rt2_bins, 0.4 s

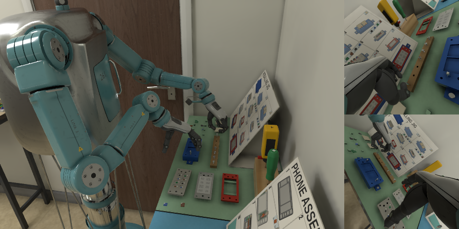R 357 -81 118, 0 0 -100, 100 8 0, 96, tips 15 -12 123, 21 106 124, 4 106 125. L 534 139 44, 0 -1 -100, -71 71 0, 7, tips 18 -32 106, 18 -63 108, 6 -43 74. Base. Camera 328 -820 624, 1 89 -45, 100 -4 -6

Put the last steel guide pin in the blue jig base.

0 128 128 128 128 128 128 0 128 128 128 128 128 128 128 128 128 129 128 126 128 128 128 236 128 128 128 128 128 128 128 128 128 128 128 128
